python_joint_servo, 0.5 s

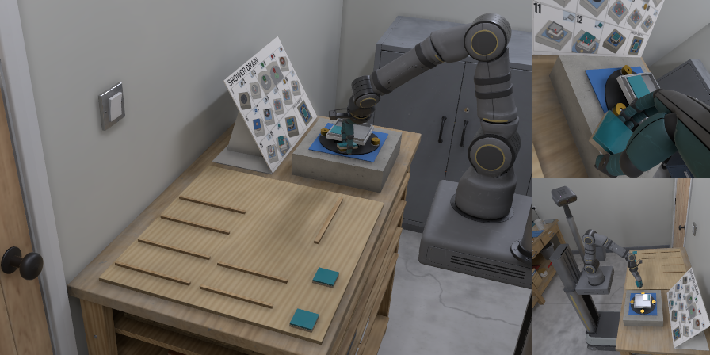R joints 7 6 2 125 -45 42 94, 428 -101 128, -3 8 -100, 41 -91 -8, 41, tips 13 12 104, 17 65 105, 3 65 105. Torso joints 584. Base. Camera 79 1462 947, 30 -81 -50, -93 -36 2
arm.servo_j([0.114, 0.108, 0.036, 2.175, -0.781, 0.725, 1.634])
arm.gripper.move(0.041)
arm.move_thumb(0.013, 0.012, 0.104)
arm.move_index(0.017, 0.065, 0.105)
arm.move_middle(0.003, 0.065, 0.105)
torso.move(0.584)
base.move(0.000, 0.000, 0.000)

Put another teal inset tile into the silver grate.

arm.servo_j([0.232, 0.212, -0.062, 1.938, -0.619, 0.892, 1.583])
arm.gripper.move(0.026)
arm.move_thumb(0.012, 0.018, 0.104)
arm.move_index(0.017, 0.060, 0.105)
arm.move_middle(0.003, 0.063, 0.105)
